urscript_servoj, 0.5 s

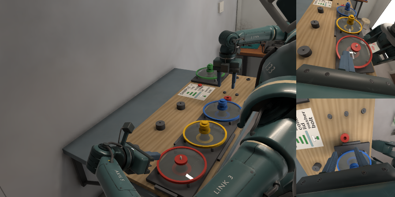R joints 79 73 -77 127 -91 94 -42, 351 -291 973, 0 1 -100, -100 -9 0, 50. L joints 46 71 -56 100 -47 75 -87, 382 232 958, -18 -82 -54, -98 21 0, 0. Torso joints 401. Base. Camera 17 674 1478, 56 -68 -48, -81 -58 -12
servoj([1.3843, 1.2815, -1.3435, 2.2196, -1.5819, 1.6359, -0.7308]) # right
rq_move(140) # right
servoj([0.8079, 1.2368, -0.9747, 1.7514, -0.8178, 1.3175, -1.5119]) # left
rq_move(255) # left
set_torso([0.401])
set_base([0.000, 0.000, 0.0000])

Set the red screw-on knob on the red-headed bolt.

servoj([1.2805, 1.3414, -1.3941, 2.1822, -1.6849, 1.5190, -0.7043]) # right
